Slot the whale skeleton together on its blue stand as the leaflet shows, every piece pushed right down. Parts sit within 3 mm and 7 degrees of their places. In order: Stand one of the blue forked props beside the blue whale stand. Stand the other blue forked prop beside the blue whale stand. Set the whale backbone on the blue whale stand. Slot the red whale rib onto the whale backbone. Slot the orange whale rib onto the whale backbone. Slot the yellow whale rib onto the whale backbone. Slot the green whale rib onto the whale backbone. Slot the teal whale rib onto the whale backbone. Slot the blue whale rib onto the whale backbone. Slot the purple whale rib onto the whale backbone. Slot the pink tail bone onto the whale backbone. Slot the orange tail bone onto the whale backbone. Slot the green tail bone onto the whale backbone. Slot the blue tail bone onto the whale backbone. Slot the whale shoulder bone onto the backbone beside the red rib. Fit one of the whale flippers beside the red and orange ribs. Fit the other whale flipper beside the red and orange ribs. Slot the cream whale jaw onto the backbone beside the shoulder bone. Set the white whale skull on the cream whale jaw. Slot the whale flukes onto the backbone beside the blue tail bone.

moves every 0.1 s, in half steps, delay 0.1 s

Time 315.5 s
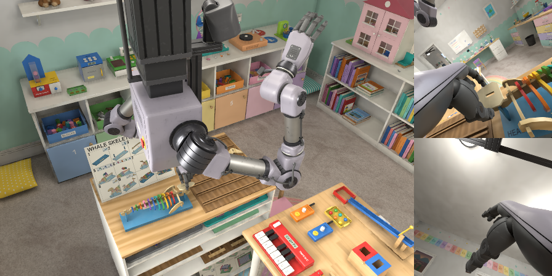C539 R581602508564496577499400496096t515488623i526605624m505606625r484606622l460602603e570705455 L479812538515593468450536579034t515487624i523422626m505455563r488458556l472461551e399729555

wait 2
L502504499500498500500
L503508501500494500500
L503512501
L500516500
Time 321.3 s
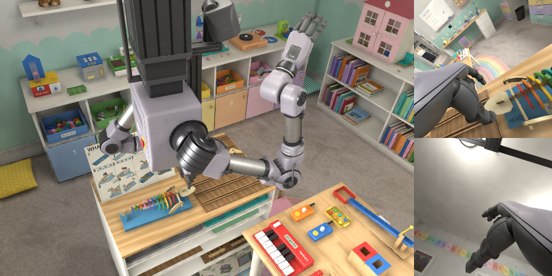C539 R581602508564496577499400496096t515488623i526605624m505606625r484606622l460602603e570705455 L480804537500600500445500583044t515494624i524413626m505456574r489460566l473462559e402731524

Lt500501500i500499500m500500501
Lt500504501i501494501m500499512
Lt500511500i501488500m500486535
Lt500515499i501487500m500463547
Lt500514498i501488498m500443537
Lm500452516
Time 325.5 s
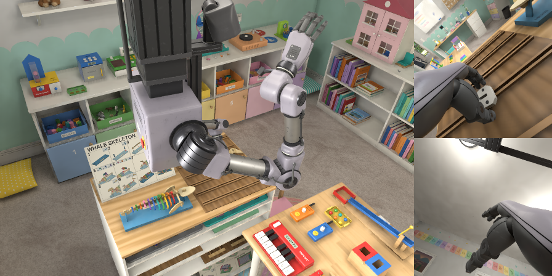C539 R581602508564496577499400496096t515488623i526605624m505606625r484606622l460602603e570705455 L522835602500600501461499592063t515492625i524414626m505414625r489460566l473462560e470742577

Lt500499500m500502500
Lt500496500i500503500m500505500
Lm500505500
Lt500496500i500503500m500505500
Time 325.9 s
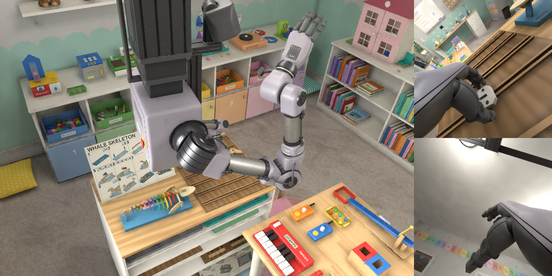C539 R581602508564496577499400496096t515488623i526605624m505606625r484606622l460602603e570705455 L522835601500600501461499592060t515491625i524415626m505416625r489460566l473462560e469742577

Lt500496500i500504500m500505500
Lt500496500i500504500m500505500
Lt500496500i500504500m500505500
Lt500496500i499505500m500505500
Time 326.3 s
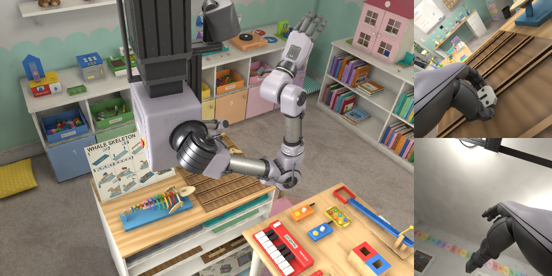C539 R581602508564496577499400496096t515488623i526605624m505606625r484606622l460602603e570705455 L522835601500600501461499592050t515486625i523420626m505423625r489460566l473462560e469742577

Lt500496500i499505500m500505500
Lt500501500i499506500m500500499
Li499506500
Lt500494499i500503499m500503499r500500499l500500499
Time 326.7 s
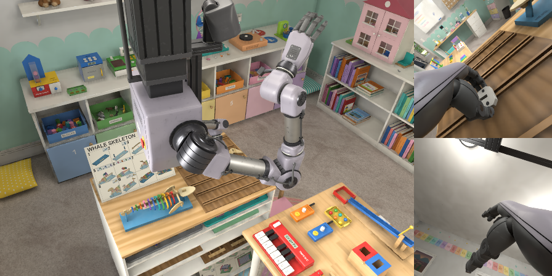C539 R581602508564496577499400496096t515488623i526605624m505606625r484606622l460602603e570705455 L522835601500600501461499592044t515485625i523425626m505426626r489460566l473462560e469742577

Lt501486498i500504499m500506499r500500497l500500497
Lt501481497i500505499m500508499
L500498500t501483498i500507499r500500497
L500486500m500508498r500500497l500500498
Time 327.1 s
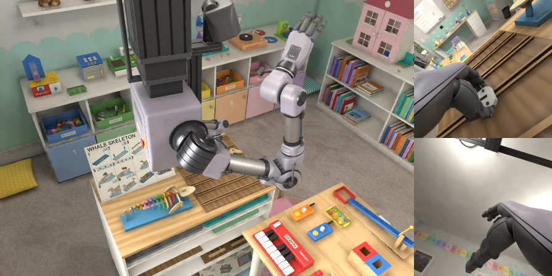C539 R581602508564496577499400496096t515488623i526605624m505606625r484606622l460602603e570705455 L522835601500600501461499592042t515484624i523426626m505427625r489460564l473462557e469742577

L500472500m500509498l500500498
L497458497i499508498r500500497l500500498
L490448489497500499500t501485497r500500497l500500498
L469458462492500496500
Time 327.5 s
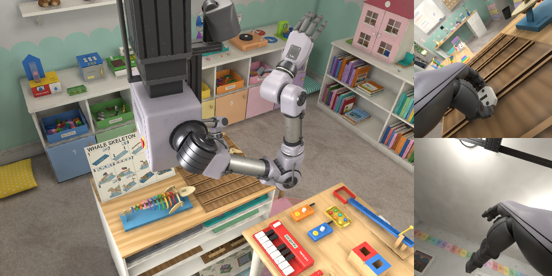C539 R581602508563496577499400496096t515488623i526605624m505606625r484606622l460602603e570705455 L522829601500600501461499592042t515483625i523426626m505427625r489460561l473462555e463743577

L449474432486500496500r500499497l500499498
L437482417484500495500
L437480417486500494500
L438478419486500494500r500499499l500499498
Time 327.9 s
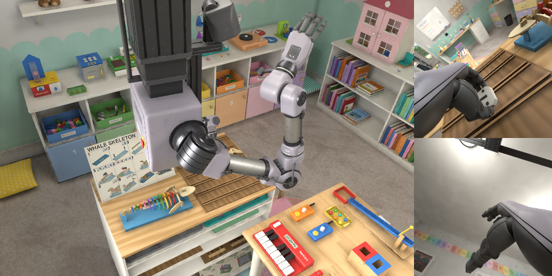C539 R581602508563496577499400497096t515488623i526605624m505606625r484606622l460602603e570705455 L512822588503600493461507592042t515484624i523426625m505427625r488459557l473461553e444744574

L437478415484500495500
L438478419486498494500
L439476421486498494500
L438476419486498494500
